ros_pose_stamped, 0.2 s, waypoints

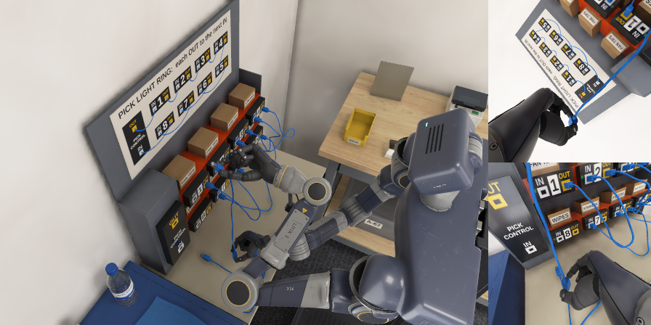R 485 111 107, 46 57 -68, 74 -67 -6, 14, tips 15 27 124, 15 67 125, 6 44 74, -10 41 66, -21 39 60. L 511 130 569, 76 64 8, -64 77 0, 4, tips 15 -33 123, 16 -59 124, 7 -46 63, -10 -43 55, -22 -42 51. Base. Camera 194 637 1280, 30 -58 -76, -89 -46 1
right_pose: {position: {x: 0.4849, y: 0.1113, z: 0.1073}, orientation: {x: -0.842, y: -0.360, z: -0.355, w: 0.189}}
right_gripper: {position: 0.0135}
right_thumb: {thumb_x: 0.0150, thumb_y: 0.0266, thumb_z: 0.1243}
right_index: {index_x: 0.0155, index_y: 0.0666, index_z: 0.1253}
right_middle: {middle_x: 0.0062, middle_y: 0.0436, middle_z: 0.0743}
right_ring: {ring_x: -0.0096, ring_y: 0.0406, ring_z: 0.0662}
right_little: {little_x: -0.0215, little_y: 0.0391, little_z: 0.0599}
left_pose: {position: {x: 0.5106, y: 0.1298, z: 0.5694}, orientation: {x: -0.232, y: 0.636, z: 0.251, w: 0.692}}
left_gripper: {position: 0.0041}
left_thumb: {thumb_x: 0.0150, thumb_y: -0.0331, thumb_z: 0.1232}
left_index: {index_x: 0.0158, index_y: -0.0589, index_z: 0.1244}
left_middle: {middle_x: 0.0066, middle_y: -0.0455, middle_z: 0.0625}
left_ring: {ring_x: -0.0098, ring_y: -0.0433, ring_z: 0.0555}
left_little: {little_x: -0.0217, little_y: -0.0416, little_z: 0.0507}
base: {forward: 0.0000, left: 0.0000, turn_left: 0.000}

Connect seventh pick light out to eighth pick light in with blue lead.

right_pose: {position: {x: 0.4870, y: 0.1130, z: 0.1080}, orientation: {x: -0.842, y: -0.359, z: -0.355, w: 0.189}}
right_thumb: {thumb_x: 0.0149, thumb_y: 0.0265, thumb_z: 0.1243}
right_index: {index_x: 0.0153, index_y: 0.0667, index_z: 0.1253}
right_middle: {middle_x: 0.0063, middle_y: 0.0436, middle_z: 0.0749}
right_ring: {ring_x: -0.0097, ring_y: 0.0409, ring_z: 0.0662}
right_little: {little_x: -0.0212, little_y: 0.0387, little_z: 0.0594}
left_pose: {position: {x: 0.5107, y: 0.1299, z: 0.5694}, orientation: {x: -0.232, y: 0.636, z: 0.251, w: 0.692}}
left_gripper: {position: 0.0000}
left_thumb: {thumb_x: 0.0169, thumb_y: -0.0454, thumb_z: 0.1192}
left_index: {index_x: 0.0176, index_y: -0.0467, index_z: 0.1203}
left_middle: {middle_x: 0.0066, middle_y: -0.0456, middle_z: 0.0628}
left_ring: {ring_x: -0.0102, ring_y: -0.0436, ring_z: 0.0556}
left_little: {little_x: -0.0221, little_y: -0.0414, little_z: 0.0512}
